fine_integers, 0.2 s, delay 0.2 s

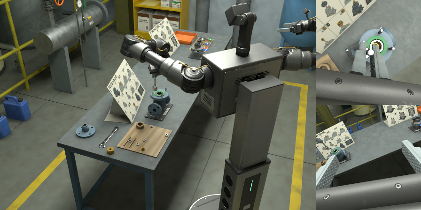R 334 -520 1393, 82 49 -29, 50 -87 -4, 110. L 606 207 1104, 54 -2 -84, -4 -100 0, 9. Base. Camera -1101 979 2118, 76 -35 -55, -42 -91 0
33376,-52040,139348,-22125,-5543,-16217,11000,60644,20670,110389,30028,-612,8874,918,0,0,0

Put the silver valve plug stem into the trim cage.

33353,-52076,139341,-22118,-5546,-16219,11000,63501,16244,108543,29747,-1757,8866,15,1,3,2
